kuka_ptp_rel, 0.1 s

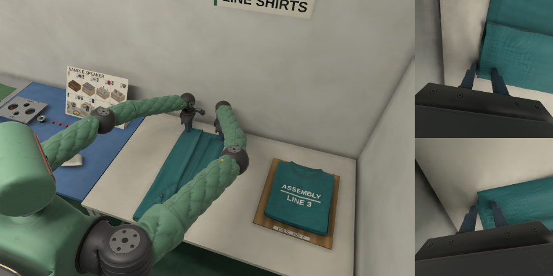R joints 79 21 -98 46 90 -74 -64, 1035 -225 796, -1 0 -100, -100 0 1, 33. L joints 80 0 -107 33 -81 72 -58, 1037 -20 796, 0 0 -100, -100 1 0, 33. Torso joints 710. Base. Camera -169 -562 2059, 66 23 -72, 33 -94 0

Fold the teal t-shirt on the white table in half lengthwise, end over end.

R: PTP_REL {A1 0.00, A2 0.14, A3 -0.01, A4 0.25, A5 -0.04, A6 0.02, A7 0.12}
R: GRIP(27.3)
L: PTP_REL {A1 0.07, A2 0.18, A3 -0.04, A4 0.44, A5 -0.05, A6 -0.04, A7 0.26}
L: GRIP(27.0)
